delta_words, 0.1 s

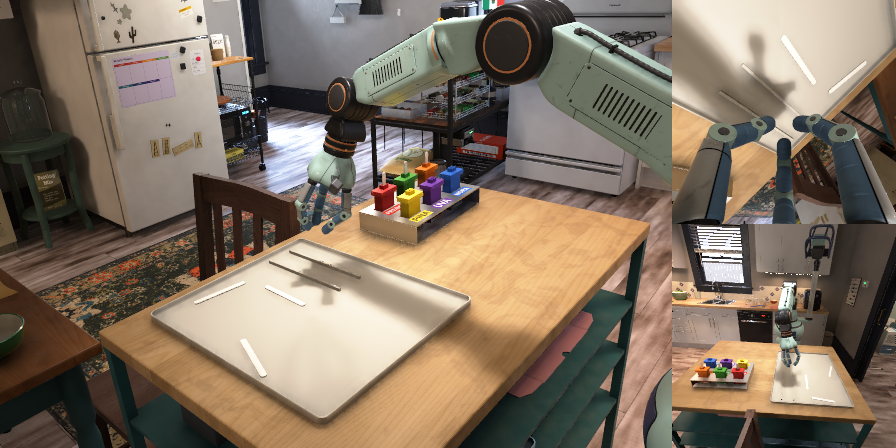R -66 449 1036, -33 94 1, -85 -30 44, 24, tips 0 -20 146, 17 10 147, -17 10 147. Base. Camera 574, -3 40 92, 100 6 0

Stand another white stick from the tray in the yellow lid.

R left 12 down 11 near 23 tipaway 3 ccw 20 tipright 5 open 1i500500500m500501500 B500500500
